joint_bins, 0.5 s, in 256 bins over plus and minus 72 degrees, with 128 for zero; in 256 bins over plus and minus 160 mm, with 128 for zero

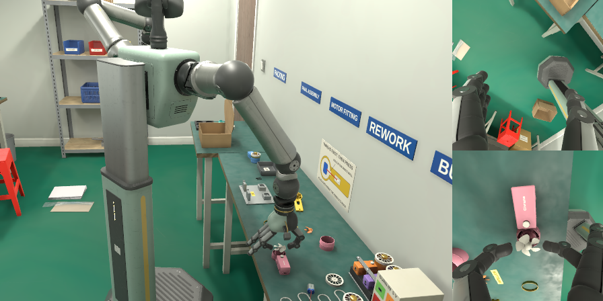R joints 64 125 -122 107 -32 4 -71, 63 -620 35, 7 4 -100, -76 65 -3, 46, tips 0 -32 129, 23 99 132, 0 31 130, -23 97 134. L joints 19 135 -16 129 -66 36 -146, 313 463 376, 0 0 -100, 0 -100 0, 126, tips 0 76 145, 23 -74 147, 0 -74 147, -23 -74 147. Torso joints 796. Base. Camera -759 -1164 727, 67 65 -35, 71 -71 4

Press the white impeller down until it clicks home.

122 129 138 135 120 121 132 93 128 128 128 128 128 128 128 128 128 128 130 126 128 128 128 128 128 128 128 255 128 128 128 128 128 128 128 128 128 128 128 128 128 128 128 128
